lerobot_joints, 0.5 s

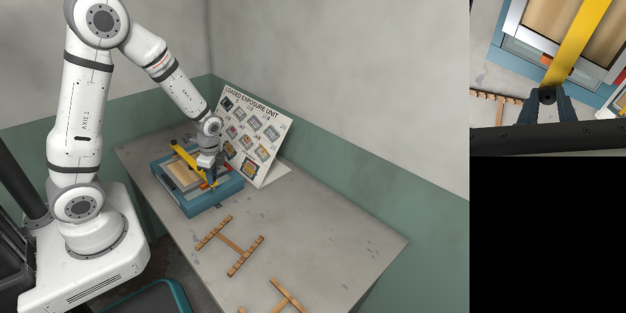R joints -5 19 132 0 29 56, 441 33 121, 1 0 -100, 79 62 1, 24. Torso joints 531. Base. Camera 164 -589 735, 40 68 -61, 86 -52 -1
{"j1.pos": -4.9, "j2.pos": 18.9, "j3.pos": 131.6, "j4.pos": 0.3, "j5.pos": 29.2, "j6.pos": 56.5, "grip.pos": 22, "t1.pos": 531.5, "forward.pos": 0.0, "left.pos": 0.0, "turn_left.pos": 0.0}

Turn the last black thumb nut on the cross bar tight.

{"j1.pos": -5.2, "j2.pos": 19.0, "j3.pos": 131.5, "j4.pos": -0.3, "j5.pos": 29.4, "j6.pos": 121.3, "grip.pos": 0, "t1.pos": 531.4, "forward.pos": 0.2, "left.pos": 0.0, "turn_left.pos": 0.0}
